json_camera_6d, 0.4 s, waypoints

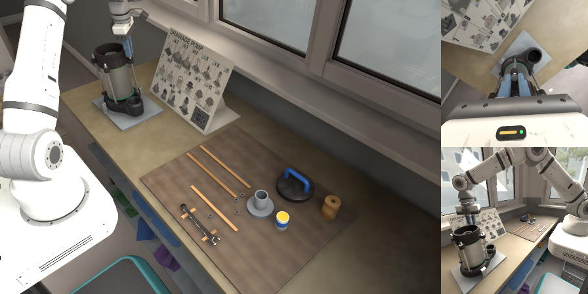R -355 -369 1218, 0 72 69, -5 69 -72, 15. Base. Camera 809, -1 -73 -68
{"arm": {"position": [-0.355, -0.369, 1.218], "rotation": [0.999, 0.030, -0.038, -0.048, 0.688, -0.724], "gripper": 0.015}, "base": [0.000, 0.000, 0.000]}

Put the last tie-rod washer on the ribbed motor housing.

{"arm": {"position": [-0.355, -0.366, 1.221], "rotation": [0.999, 0.026, -0.035, -0.043, 0.688, -0.725], "gripper": 0.012}, "base": [0.000, 0.000, 0.000]}
